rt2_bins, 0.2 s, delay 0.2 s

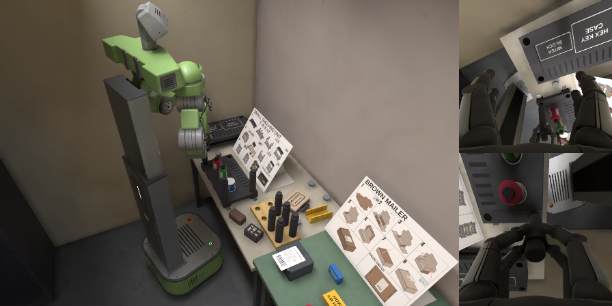R 274 48 905, 1 1 -100, -96 26 0, 12, tips 18 -14 146, 18 14 146, -18 15 146, -18 -14 146. L 421 289 999, 0 0 -100, 77 -64 0, 126, tips 18 74 147, 18 -74 147, -18 -74 147, -18 74 147. Base. Camera -517 -1230 2022, 48 62 -62, 78 -63 -3

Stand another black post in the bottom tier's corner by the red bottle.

0 128 128 123 126 130 128 255 128 128 128 128 128 128 128 128 128 128 128 128 128 128 128 128 128 128 0 128 128 128 128 128 128 128 128 128 128 128 128 128 128 128
